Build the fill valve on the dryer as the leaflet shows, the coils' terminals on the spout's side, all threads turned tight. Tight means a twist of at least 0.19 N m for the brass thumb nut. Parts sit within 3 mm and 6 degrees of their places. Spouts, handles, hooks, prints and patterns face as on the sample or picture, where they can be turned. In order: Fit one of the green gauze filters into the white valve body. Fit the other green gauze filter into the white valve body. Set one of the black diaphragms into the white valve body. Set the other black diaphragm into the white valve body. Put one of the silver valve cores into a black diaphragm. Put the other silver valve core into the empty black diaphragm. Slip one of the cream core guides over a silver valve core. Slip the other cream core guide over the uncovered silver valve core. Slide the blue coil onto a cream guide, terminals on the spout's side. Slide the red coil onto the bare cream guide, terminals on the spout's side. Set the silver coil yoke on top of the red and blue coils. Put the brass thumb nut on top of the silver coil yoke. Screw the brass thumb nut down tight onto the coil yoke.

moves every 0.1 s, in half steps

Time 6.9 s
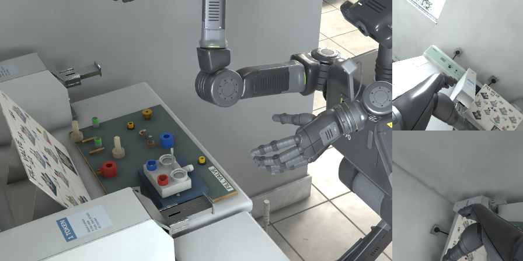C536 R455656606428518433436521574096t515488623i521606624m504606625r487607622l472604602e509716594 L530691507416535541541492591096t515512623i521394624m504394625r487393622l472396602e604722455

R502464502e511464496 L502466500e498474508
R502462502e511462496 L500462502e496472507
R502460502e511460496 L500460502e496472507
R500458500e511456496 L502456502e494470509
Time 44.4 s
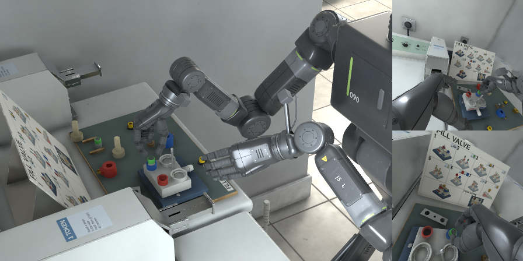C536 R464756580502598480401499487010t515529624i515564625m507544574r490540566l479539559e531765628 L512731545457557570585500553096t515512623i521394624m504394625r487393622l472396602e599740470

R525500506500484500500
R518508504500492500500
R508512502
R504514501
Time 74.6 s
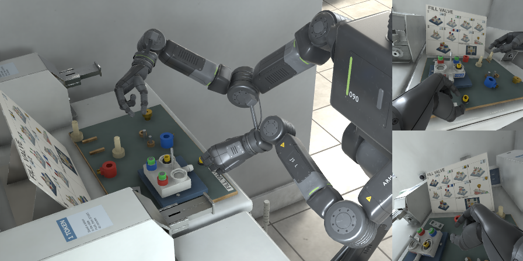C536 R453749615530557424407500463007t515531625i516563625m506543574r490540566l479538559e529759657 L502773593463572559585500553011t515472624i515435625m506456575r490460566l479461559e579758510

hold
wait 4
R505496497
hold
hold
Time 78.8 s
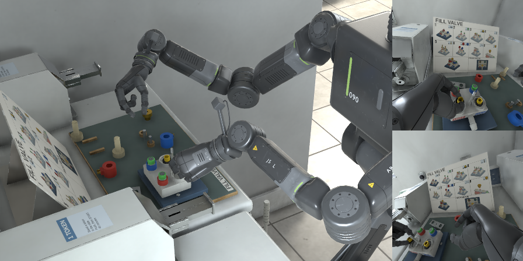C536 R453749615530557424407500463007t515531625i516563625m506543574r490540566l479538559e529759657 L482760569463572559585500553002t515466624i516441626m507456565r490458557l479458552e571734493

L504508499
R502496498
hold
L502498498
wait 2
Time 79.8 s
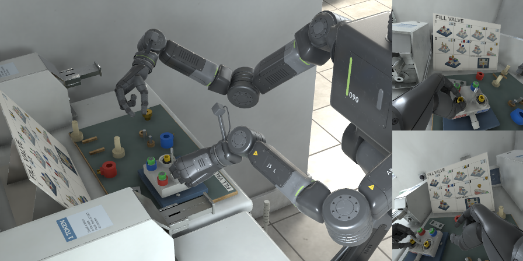C536 R453749615530557424407500463007t515531625i516563625m506543574r490540566l479538559e529759657 L482763569463572558585500553002t515466624i516441626m507456565r490458557l479458552e572736493

L504514499
L504514501
hold
L502504498498500500500
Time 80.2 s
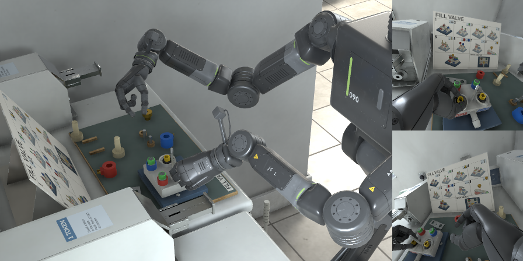C536 R453749615530557424407500463007t515531625i516563625m506543574r490540566l479538559e529759657 L482766569463572559585500553002t516466624i516441626m507456565r490458557l479458552e572737494

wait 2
Lt499496499i500504499
L502500498t499500500i500499500
Lt500501500
L502498498t500502500i500498500
Lt500502500i500497500
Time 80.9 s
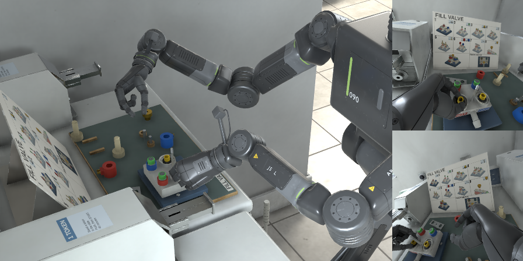C536 R453749615530557424407500463007t515531625i516563625m506543574r490540566l479538559e529759657 L482765569463573558585501553004t517467624i516440625m507456565r490458557l479458552e572737494

Lt500502500
Li499497500
Lt500502500
hold
R503500503502498502500 L502492498t499503500i499497501
R503506507505496503500 L502480498
R502514517511490507500 L507462495502500500500i499497501
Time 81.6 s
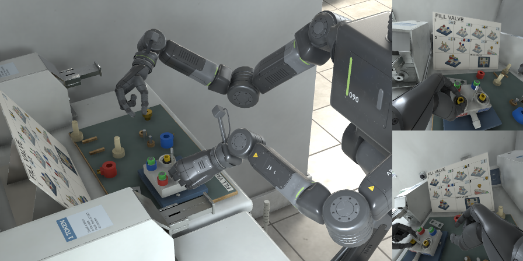C536 R453750616531559425408500462007t515531625i516563625m506543574r490540566l479538559e529759658 L482764569463573558585501553008t516470624i515437626m507456565r490458557l479458552e572737493

R501520525516486510500 L519448488505500503500t500499500i500499500m500500502r500501502l500501502e505478477
R501528533520482513500 L535440473507500504500t499498500i500501499l500502503
R500532537523478515500 L552438458509500506500m500501507r500502506l501502503
R502534537523478515500 L564440451509500506500i500501500l501502503
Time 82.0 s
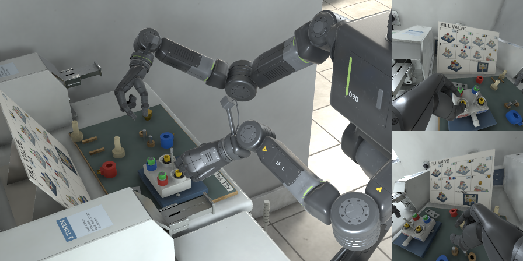C536 R453756622534570437413498451007t515531625i516563625m506543574r490540566l479538559e528755662 L487753564462569561585500553007t515469624i515437625m507456567r491459560l479460555e576733486

R502534539523478515500 L569440446511500507500m500499504r500501504l501502503e554486434
R502534537523478515500 L569440448511502507500m500500502l500500502
R500532535523480515500 L567440447511502507500m500500502r499500502l500500502
R500526527518484512500 L564442451509502504500
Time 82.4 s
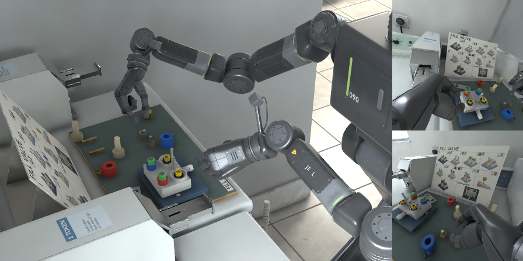C536 R453764631534583455422499438007t515531625i516563625m506543574r490540566l479538559e526751666 L501741553459563566585500553006t515469624i515437626m507457572r490460564l479461558e587730473

R502518519513488507500 L559448454509500504500m499500502r500500502
R502508511507494504500 L549456462507500506500r500500501l500499501e549480462
R503502505503498503500 L537470473
R502498500 L522480484503502503500
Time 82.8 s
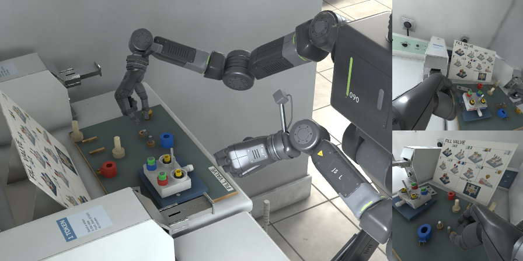C536 R453767634534586462425500433007t515531625i516563625m506543574r490540566l479538559e526750667 L511732546457559569585501553006t515469624i515437626m506457574r490460566l479461559e598727465

hold
hold
L502498498
hold
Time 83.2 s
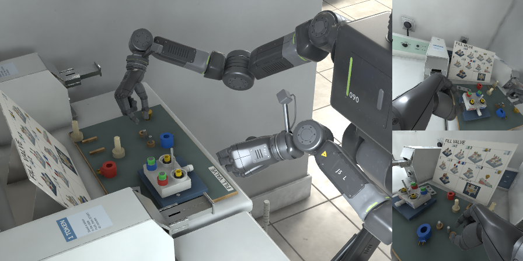C536 R452767634533586462425500434007t515531625i516563625m506543574r490540566l479538559e526750667 L511731545457558569585500553006t515469624i515437626m506457574r490460566l479461559e599727464

hold
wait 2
R505504489502498500500
R504512480
R506518473
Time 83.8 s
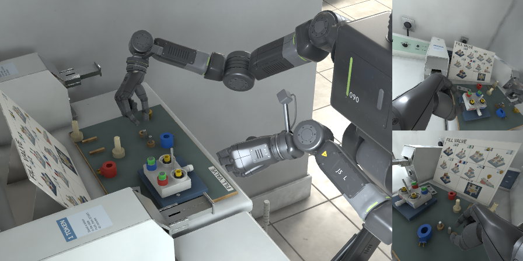C536 R453769632534587463426500433007t515531625i516563625m506543574r490540566l479538559e526751666 L511731545457558569585500553006t515469624i515437626m506457574r490460566l479461559e599726464

R508520475
R511520480
R509518486
R508514492
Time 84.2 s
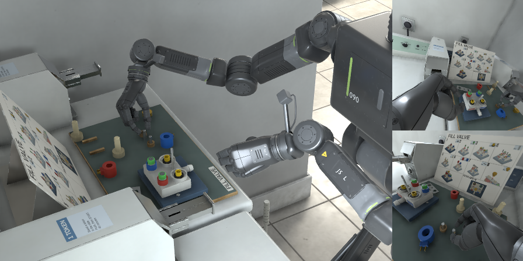C536 R454773628534587463426500433007t515531625i516563625m506543574r490540566l479538559e528754664 L511731545457558569585500553006t515469624i515437626m506457574r490460566l479461559e599726464

R508512493
R507506495
hold
hold
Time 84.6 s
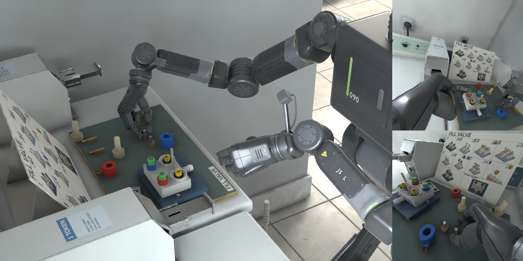C536 R455775627534587463426500433007t515531625i516563625m506543574r490540566l479538559e529755664 L511731545457558569585500553006t515469624i515437626m506457574r490460566l479461559e599726464

hold
R502498498t500506499i500496500
hold
R502500498t500505500i500496500
Rt500503500i500495500
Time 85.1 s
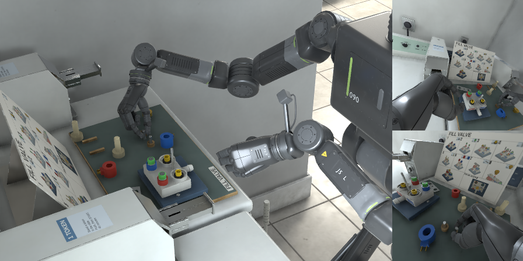C536 R454775627534587463426500433000t515536624i516559625m506543574r490540566l479538559e529755664 L511731545457558569585500553006t515469624i515437626m506457574r490460566l479461559e599726464

R504500499t500503500
Ri501495500
Rt500504499i500497499m500500499l500501500
R502494500t500506498i501494497m500500497r500500497l500501498
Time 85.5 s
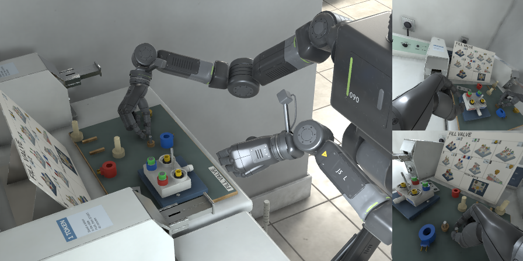C536 R455776627533587463426500433000t515537624i516557626m506543574r490540566l479539559e529755664 L511731545457558569585500553006t515469624i515437626m506457574r490460566l479461559e599726464

R502482500500498500500l501500497
R503466497500496500500t501508498i501493498m500500497r500500497l501500497
R507446485500490500500m500500497r500500497l501501498
R515436469502482500500t501505499i501496499m500500497r500500497l500501498
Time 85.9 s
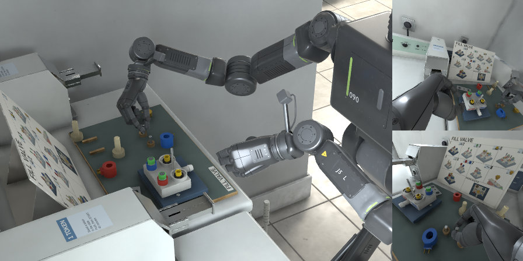C536 R455768626535587465429500429000t515538624i516556626m506544570r490540562l479540555e527753664 L511731545457558569585500553006t515469624i515437626m506457574r490460566l479461559e599726464

R525440442502474500500t501504499i501495499m500500497r500501498
R536456420500472500500
R542466405500470500500e484498464
R544472403500472500500e484494470
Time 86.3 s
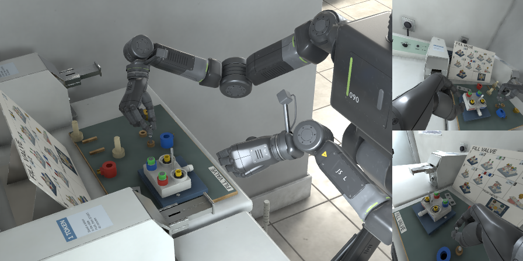C536 R462760610541587473445501417000t515538624i516556626m506544568r490541560l479540554e523751658 L511731545457558569585500553006t515469624i515437626m506457574r490460566l479461559e599726464

R542472403500472500500e483488474
R544474403498470500500e480486471
R543478409498472500500e480490461
R537482418498476500500
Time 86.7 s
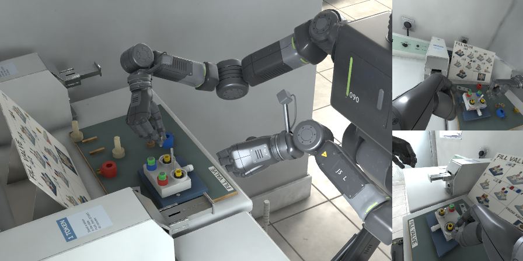C536 R470756591546587482462501407000t515538624i516556626m506544568r490541560l479540554e519749652 L511731545457558569585500553006t515469624i515437626m506457574r490460566l479461559e599726464

R527496443500482500500
R515512469500488500500
R506514491
R502506498
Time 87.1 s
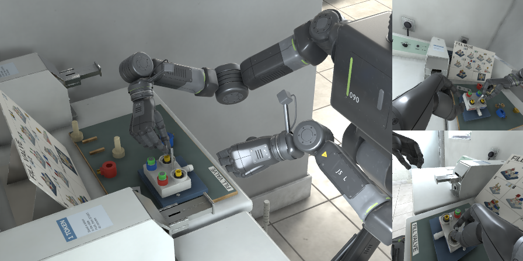C536 R473757585547587485469501405000t515538624i516556626m506544568r490541560l479540554e518749646 L511731545457558569585500553006t515469624i515437626m506457574r490460566l479461559e599726464

hold
hold
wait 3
R506506501499500504500
R508512502499500506500
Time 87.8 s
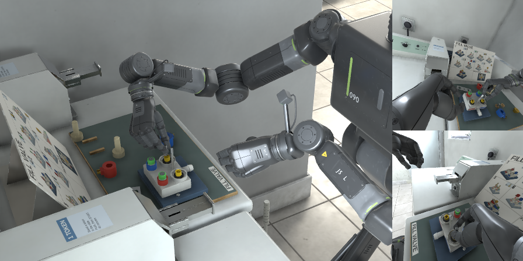C536 R473758585547587485469500405000t515538624i516556626m506544568r490541560l479540554e518749647 L511731545457558569585500553006t515469624i515437626m506457574r490460566l479461559e599726464

R505518503
R504520501
R502522500
R502522498
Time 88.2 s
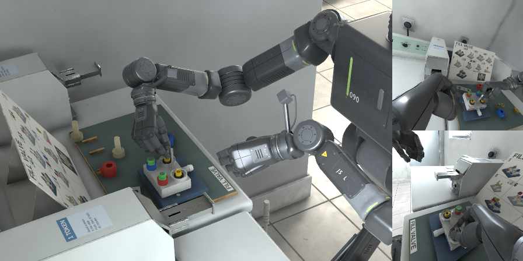C536 R473762585545588484469499405000t515538624i516556626m506544568r490541560l479540554e520752648 L512731545457558569585500553006t515469624i515437626m506457574r490460566l479461559e599726464

R502522498
R502522500
R502520502
R502520502t498504499i500498499
